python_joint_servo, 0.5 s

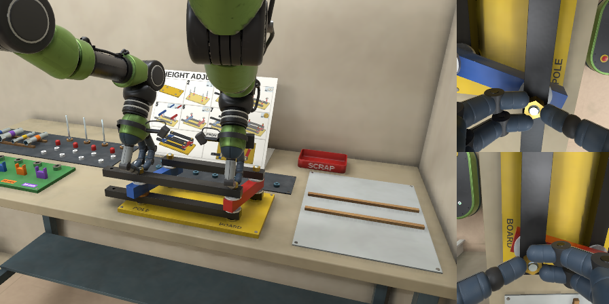R joints -12 30 43 2 -108 4, 551 -114 95, 7 1 -100, 99 15 7, 5, tips 0 -15 127, 12 3 128, -12 13 130. L joints -11 29 44 6 -108 10, 551 126 95, 7 0 -100, -100 1 -7, 8, tips 0 15 128, 12 -12 130, -12 -6 130. Torso joints 833. Base. Camera -201 -324 496, 89 26 -38, 29 -96 2
right.servo_j([-0.217, 0.517, 0.747, 0.038, -1.884, 0.069])
right.gripper.move(0.005)
right.move_thumb(0.000, -0.015, 0.127)
right.move_index(0.012, 0.003, 0.128)
right.move_middle(-0.012, 0.013, 0.130)
left.servo_j([-0.184, 0.507, 0.763, 0.103, -1.883, 0.173])
left.gripper.move(0.008)
left.move_thumb(0.000, 0.015, 0.128)
left.move_index(0.012, -0.012, 0.130)
left.move_middle(-0.012, -0.006, 0.130)
torso.move(0.833)
base.move(0.000, 0.000, 0.000)

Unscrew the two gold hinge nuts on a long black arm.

right.servo_j([-0.306, 0.446, 0.861, -0.449, -1.752, -0.790])
right.gripper.move(0.000)
right.move_thumb(0.000, -0.008, 0.124)
right.move_index(0.012, -0.002, 0.126)
right.move_middle(-0.012, 0.004, 0.125)
left.servo_j([-0.102, 0.392, 0.945, 0.539, -1.665, 1.011])
left.gripper.move(0.000)
left.move_thumb(0.000, 0.008, 0.125)
left.move_index(0.012, -0.005, 0.127)
left.move_middle(-0.012, 0.000, 0.126)
